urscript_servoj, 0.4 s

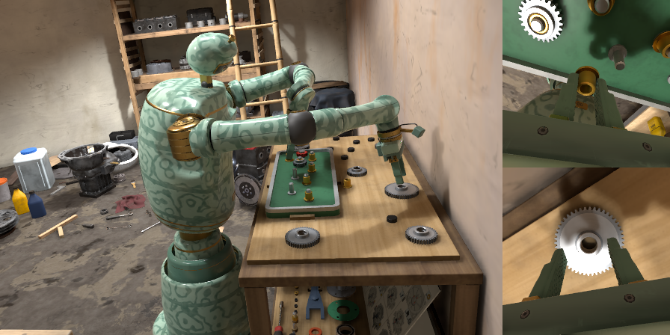R joints 108 8 -100 49 -121 94 -150, 703 -106 68, 22 -7 -97, -29 -96 0, 51. L joints 115 22 -94 115 145 -101 129, 364 36 109, -25 -2 -97, 11 -99 0, 21. Torso joints 212. Base. Camera 471 -1356 617, -16 92 -36, 99 13 -11
servoj([1.8867, 0.1418, -1.7371, 0.8596, -2.1086, 1.6440, -2.6131]) # right
rq_move(136) # right
servoj([2.0067, 0.3761, -1.6334, 2.0108, 2.5380, -1.7683, 2.2552]) # left
rq_move(207) # left
set_torso([0.212])
set_base([0.000, 0.000, 0.0000])

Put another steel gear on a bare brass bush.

servoj([1.8886, 0.1417, -1.7373, 0.8615, -2.1088, 1.6454, -2.6121]) # right
servoj([1.9787, 0.2600, -1.6260, 1.8747, 2.5261, -1.7845, 2.2472]) # left
rq_move(255) # left
set_base([0.000, 0.000, -0.0005])
